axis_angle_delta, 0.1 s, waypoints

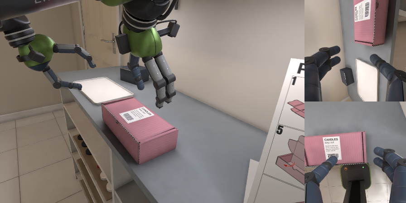R 499 -97 170, 28 2 -96, -3 -100 -3, 72, tips 0 -45 146, 12 44 147, -12 44 147. L 416 113 164, 82 -18 -54, -53 14 -84, 58, tips 0 38 146, 12 -37 147, -12 -37 146. Base. Camera 277 -385 313, 56 71 -42, 80 -60 5

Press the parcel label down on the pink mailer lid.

done
